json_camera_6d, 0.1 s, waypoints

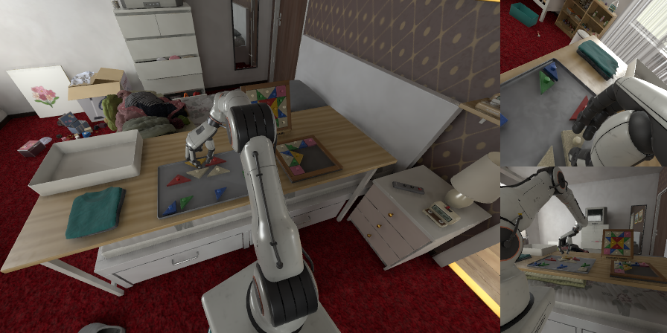R -223 -22 909, -4 71 71, -89 30 -35, 22, tips 21 45 177, 34 88 178, 9 88 178, -14 57 93, -31 55 84. Base. Camera 728, 0 -69 -72
{"arm": {"position": [-0.223, -0.022, 0.909], "rotation": [0.457, 0.640, -0.618, -0.889, 0.298, -0.348], "gripper": 0.022, "thumb": [0.021, 0.045, 0.177], "index": [0.034, 0.088, 0.178], "middle": [0.009, 0.088, 0.178], "ring": [-0.014, 0.057, 0.093], "little": [-0.031, 0.055, 0.084]}, "base": [0.000, 0.000, 0.000]}

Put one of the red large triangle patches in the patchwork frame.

{"arm": {"position": [-0.293, 0.003, 0.896], "rotation": [0.639, 0.551, -0.536, -0.768, 0.425, -0.479], "gripper": 0.021, "thumb": [0.022, 0.045, 0.177], "index": [0.034, 0.088, 0.178], "middle": [0.009, 0.088, 0.178], "ring": [-0.014, 0.058, 0.093], "little": [-0.030, 0.055, 0.084]}, "base": [0.000, 0.000, 0.000]}
